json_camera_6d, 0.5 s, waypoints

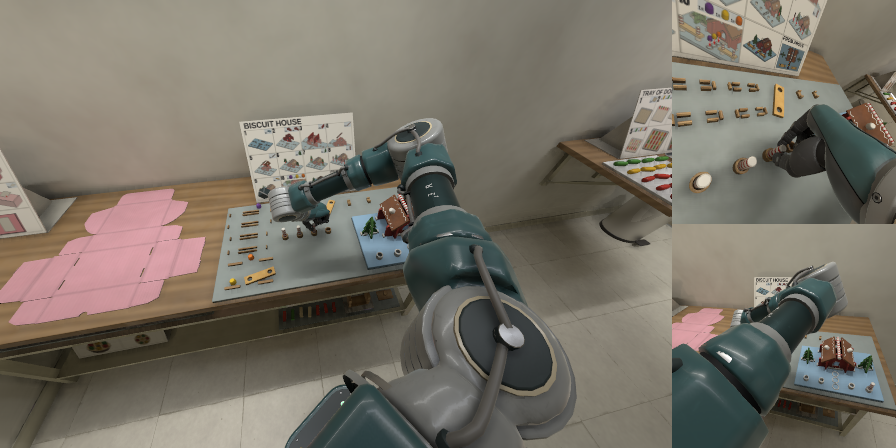R -75 5 758, 2 64 77, 57 -64 52, 0, tips 15 35 125, 16 58 126, 7 44 72, -10 40 64, -21 39 57. Base. Head -43 49. Camera 631, 0 -66 -75
{"arm": {"position": [-0.075, 0.005, 0.758], "rotation": [-0.823, -0.427, 0.375, 0.568, -0.639, 0.519], "gripper": 0.000, "thumb": [0.015, 0.035, 0.125], "index": [0.016, 0.058, 0.126], "middle": [0.007, 0.044, 0.072], "ring": [-0.010, 0.040, 0.064], "little": [-0.021, 0.039, 0.057]}, "base": [0.000, 0.000, 0.000], "head": [-0.750, 0.849]}

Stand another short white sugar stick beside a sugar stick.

{"arm": {"position": [-0.075, -0.008, 0.743], "rotation": [-0.823, -0.427, 0.375, 0.568, -0.639, 0.519], "gripper": 0.000, "thumb": [0.016, 0.046, 0.122], "index": [0.018, 0.048, 0.123], "middle": [0.007, 0.044, 0.067], "ring": [-0.010, 0.040, 0.059], "little": [-0.020, 0.040, 0.055]}, "base": [0.000, 0.000, 0.000], "head": [-0.748, 0.849]}
